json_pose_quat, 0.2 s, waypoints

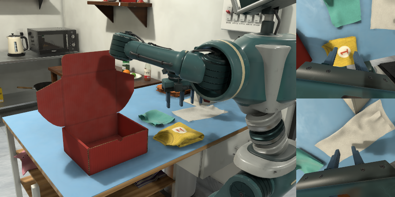R 461 -207 78, 0 -1 -100, -53 -85 1, 37. L 376 44 140, 3 -8 -100, -41 -91 6, 50. Base. Camera -428 869 570, 72 -60 -33, -63 -78 3
{"right": {"position": [0.461, -0.207, 0.078], "rotation": [0.004, 0.961, -0.276, 0.000], "gripper": 0.037}, "left": {"position": [0.376, 0.044, 0.140], "rotation": [0.035, 0.977, -0.210, 0.024], "gripper": 0.050}, "base": [0.000, 0.000, 0.000]}

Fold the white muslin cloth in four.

{"right": {"position": [0.467, -0.178, 0.078], "rotation": [0.004, 0.979, -0.204, 0.001]}, "left": {"position": [0.359, 0.061, 0.139], "rotation": [0.029, 0.989, -0.142, 0.021]}}
